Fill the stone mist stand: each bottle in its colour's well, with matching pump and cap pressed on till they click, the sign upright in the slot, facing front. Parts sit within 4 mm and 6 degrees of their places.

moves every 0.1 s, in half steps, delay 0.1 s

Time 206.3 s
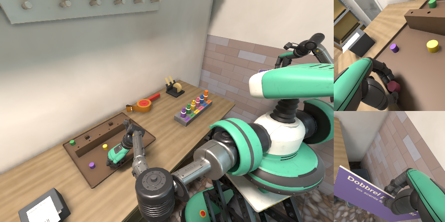C539 R671594463500600500500500600000t516539624i525551626m505552625r490543556l478542551e724600402 L440671357496600503587502549026t515474624i524432625m506434625r490460566l479461560e494600291

Li500505500m500505500
Lt500496500i500505500m500505500
Lt500501500i500506500m500505500
Lt500496499i500502499m500502499
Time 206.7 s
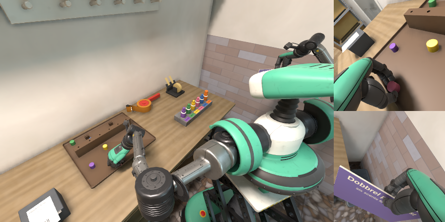C539 R671594463500600500500500600000t516539624i525551626m505552625r490543556l478542551e724600402 L440672357495600503587502549020t515473625i524438626m506438626r490460566l479461560e494600291

Lt501486496i499505498m500505497r500499498l500499498
Lt502477493i498507497m499507496r500500497l501500497
L500496500t502477492i498510497m499509496l501499497
L501474502t502478493i498511497m499510496r500500497l501499497
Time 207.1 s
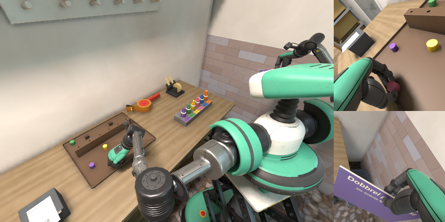C539 R671594463500600500500500600000t516539624i525551626m505552625r490543556l478542551e724600402 L440671357496600503587502549016t516470624i524438625m506439625r490460563l479461557e494600291

L503448503i498512496m500511496r500500497
L514424514502502499500l500500498
L526412527500506500500r500500497l500500498
L542416540500516500500
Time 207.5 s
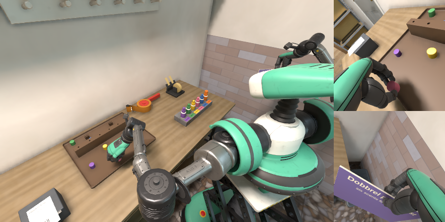C539 R671594463500600500500500600000t516539624i525551626m505552625r490543556l478542551e724600402 L443657360495600504588502548016t516470624i524438625m506439625r490460560l479460554e495600289

L555430553500524500500r500499497l500499498
L563446565500528500500
L569458569499530498500
L572466572499530498500r499499499l500499498
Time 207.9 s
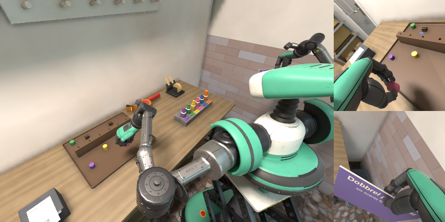C539 R671594463500600500500500600000t516539624i525551626m505552625r490543556l478542551e724600402 L456644373496600504595503530016t516470624i524438625m506439625r490459557l479459552e493600293

L573472574499530498500
L574476576500530500500
L573480574502532499500t501479492r500499499
L575484573501532497500
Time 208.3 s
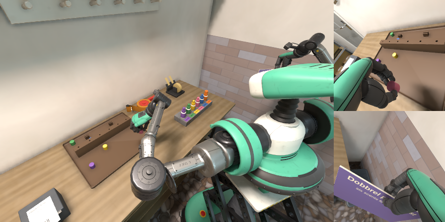C539 R671594463501600500500500600000t516539624i525551626m505552625r490543556l478542551e724600402 L472639389497600505600503507016t516470624i524438625m506439625r490458557l478458551e487603304

L576486575499530498500
L576488575500530500500
L576490575502530499500
L576490575502530499500e488510587
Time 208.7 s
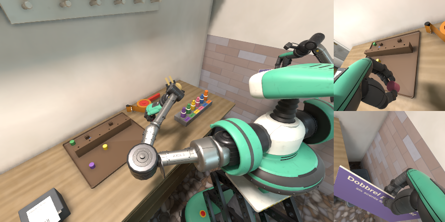C539 R671594463501600500500500600000t516539624i525551626m505552625r490543556l478542551e724600402 L491636407499600505598502482016t515470624i524438625m506439625r490458556l478458551e482608321

L576492575499530498500
L576492575500530500500
L578496576502530499500
L578496576502530499500
